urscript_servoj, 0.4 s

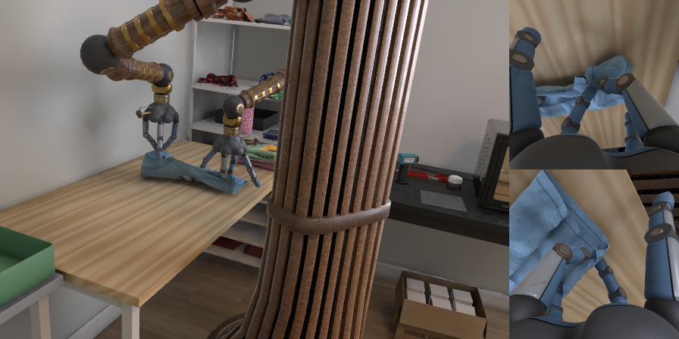R joints 20 60 -124 104 50 -70 -28, 405 45 840, 0 0 -100, -64 77 0, 0, tips 0 -10 176, 123 0 175, -1 9 176, -116 0 177. L joints 57 60 -108 102 56 -81 -61, 601 246 926, 0 1 -100, 39 92 1, 0, tips 0 11 177, 115 0 177, 0 -7 174, -116 0 177. Torso joints 557. Base. Camera -981 888 1427, 78 -54 -32, -54 -83 9
servoj([0.3456, 1.0402, -2.1571, 1.8211, 0.8668, -1.2251, -0.4955]) # right
rq_move(255) # right
set_thumb([0.000, -0.010, 0.176]) # right
set_index([0.123, 0.000, 0.175]) # right
set_middle([-0.001, 0.009, 0.176]) # right
set_ring([-0.116, 0.000, 0.177]) # right
servoj([0.9980, 1.0464, -1.8824, 1.7727, 0.9785, -1.4116, -1.0610]) # left
rq_move(255) # left
set_thumb([0.000, 0.011, 0.177]) # left
set_index([0.115, 0.000, 0.177]) # left
set_middle([0.000, -0.007, 0.174]) # left
set_ring([-0.116, 0.000, 0.177]) # left
set_torso([0.557])
set_base([0.000, 0.000, 0.0000])

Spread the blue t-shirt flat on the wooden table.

servoj([0.3767, 1.0152, -2.1437, 1.8259, 0.8509, -1.2513, -0.4006]) # right
set_thumb([0.000, 0.006, 0.165]) # right
set_index([0.129, 0.000, 0.170]) # right
set_middle([0.000, -0.016, 0.157]) # right
set_ring([-0.115, 0.000, 0.177]) # right
servoj([0.9166, 1.0431, -1.8350, 1.7171, 0.9972, -1.4140, -1.0727]) # left
set_thumb([0.000, -0.006, 0.165]) # left
set_index([0.116, 0.000, 0.177]) # left
set_middle([0.000, 0.016, 0.157]) # left
set_base([0.000, 0.000, 0.0001])
